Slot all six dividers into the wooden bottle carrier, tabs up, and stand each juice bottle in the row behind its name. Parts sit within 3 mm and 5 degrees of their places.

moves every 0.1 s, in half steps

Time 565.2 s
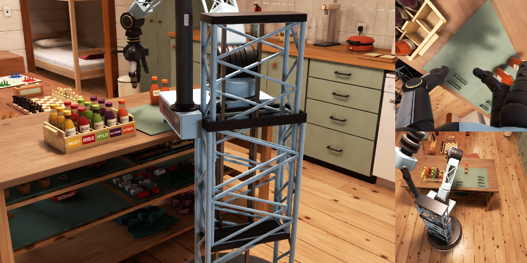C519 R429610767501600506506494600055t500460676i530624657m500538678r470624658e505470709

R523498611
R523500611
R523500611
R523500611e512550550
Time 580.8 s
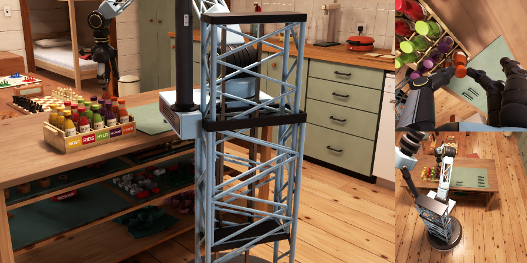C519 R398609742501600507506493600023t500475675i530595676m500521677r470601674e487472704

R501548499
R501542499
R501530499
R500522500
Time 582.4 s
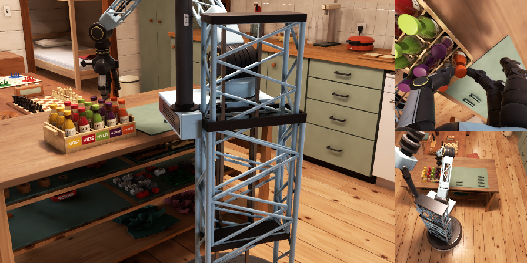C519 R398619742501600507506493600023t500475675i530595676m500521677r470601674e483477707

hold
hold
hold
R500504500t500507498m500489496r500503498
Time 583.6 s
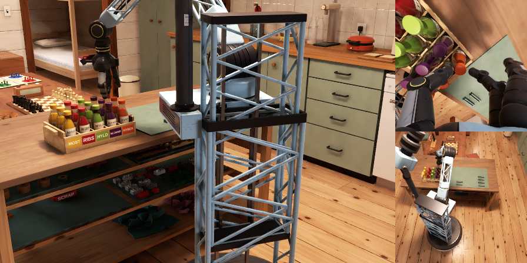C519 R398617742500600507506493600035t500469676i530601673m500528678r470606671e484476706

R502422496t500487500i500516490m500512500r500511492
R503414483t500488500i500513491m500511500r500511491
R505414468t500489500i500510493m500511500r500509493
R505420456t500491500i500509493m500510500r500507494e529458458
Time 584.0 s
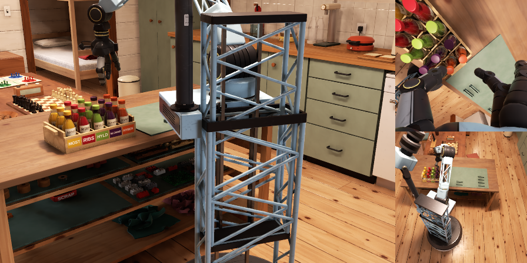C519 R399598737500600507506493600067t500454676i530620661m500543678r470622659e489468699

R505432451t500495500e528464460
R507450458e521472467
R504464469r500501499
R502480484
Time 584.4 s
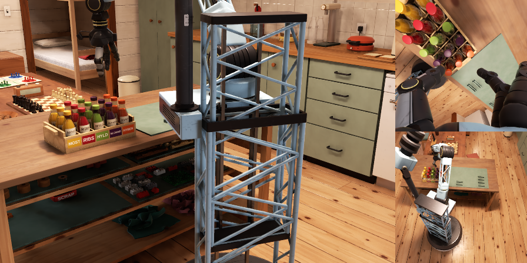C519 R400588729500600507506493600074t500450676i530624657m500548678r470624657e494461691

hold
hold
hold
R501500499
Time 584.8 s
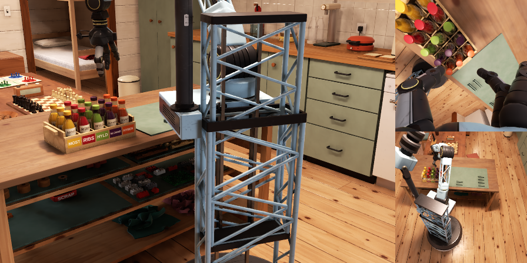C519 R400588729501600507506493600074t500450676i530624657m500548678r470625657e494461691

hold
hold
hold
hold
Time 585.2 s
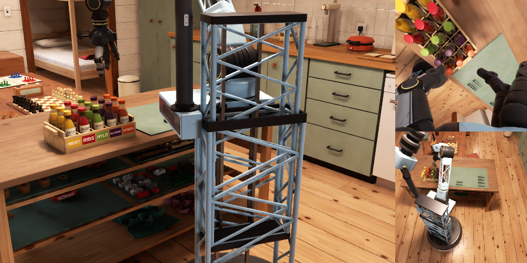C519 R400588729501600507506493600074t500450676i530624657m500548678r470625657e494461691

hold
hold
hold
hold
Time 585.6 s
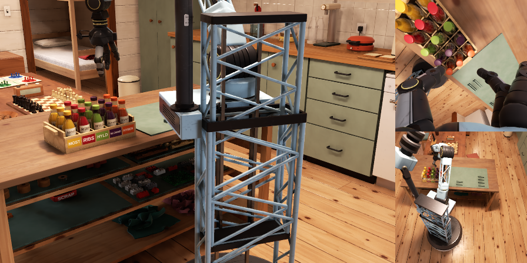C519 R400588729501600507506493600074t500450676i530624657m500548678r470625657e494461691

done
